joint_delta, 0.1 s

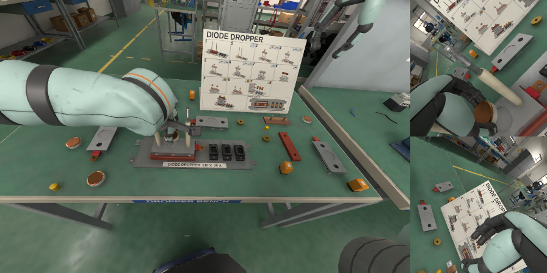R joints 120 106 -58 103 143 -111 55, 468 -370 322, 0 0 -100, 98 21 0, 32, tips 13 17 105, 20 62 105, 5 62 105. L joints 121 43 -82 114 95 -91 115, 501 -39 95, 0 0 -100, -96 27 0, 33, tips 13 -16 104, 20 -61 105, 6 -62 105. Torso joints 118. Base. Camera 236 -29 394, 60 -25 -76, -29 -95 9

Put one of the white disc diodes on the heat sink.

R500500500500500500500501t500499500 L497500499501496501500485t501484496i499509498m500509497
